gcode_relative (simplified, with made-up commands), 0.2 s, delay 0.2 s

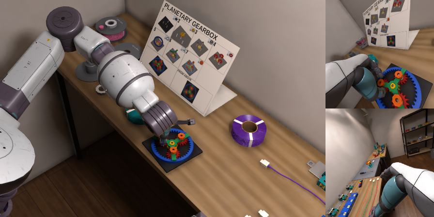R 647 -412 273, 77 14 -62, 16 -99 -2, 119, tips 21 -14 152, 30 130 154, 6 130 155. L 674 206 54, 2 -1 -100, -23 -97 0, 31, tips 21 -32 153, 34 -84 154, 9 -84 154. Base. Camera 318 -625 1143, 27 63 -72, 92 -39 0

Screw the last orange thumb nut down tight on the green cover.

T2 G91 G1 X0.4 Y-0.2 Z0.6 A0.0 B-0.1 C0.4 S31.0
